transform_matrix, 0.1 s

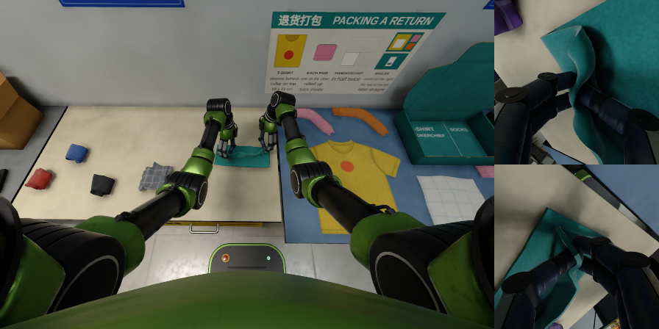R 589 -89 839, -56 2 -83, -65 -63 42, 0, tips 0 -5 146, 12 5 147, -12 5 147. L 555 92 833, -59 10 -80, 66 -53 -54, 0, tips 0 7 142, 12 -8 145, -12 -7 145. Base. Head 0 62. Camera 100 0 1614, 47 0 -89, 0 -100 0
right matrix: 0.513 -0.654 -0.556 0.589 -0.778 -0.628 0.020 -0.089 -0.363 0.422 -0.831 0.839; gripper: 0.000; thumb: 0.000 -0.005 0.146; index: 0.012 0.005 0.147; middle: -0.012 0.005 0.147
left matrix: 0.476 0.656 -0.586 0.555 0.845 -0.526 0.099 0.092 -0.243 -0.542 -0.804 0.833; gripper: 0.000; thumb: 0.000 0.007 0.142; index: 0.012 -0.008 0.145; middle: -0.012 -0.007 0.145
base: 0.000 0.000 0.000
head: 0.000 1.084

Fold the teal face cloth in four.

right matrix: 0.513 -0.653 -0.556 0.593 -0.778 -0.628 0.019 -0.090 -0.362 0.423 -0.831 0.842; thumb: 0.000 -0.011 0.143; index: 0.012 0.013 0.145; middle: -0.012 0.013 0.145
left matrix: 0.476 0.656 -0.586 0.561 0.845 -0.526 0.099 0.092 -0.243 -0.542 -0.805 0.835; thumb: 0.000 0.015 0.143; index: 0.012 -0.016 0.145; middle: -0.012 -0.016 0.145
head: 0.003 1.083
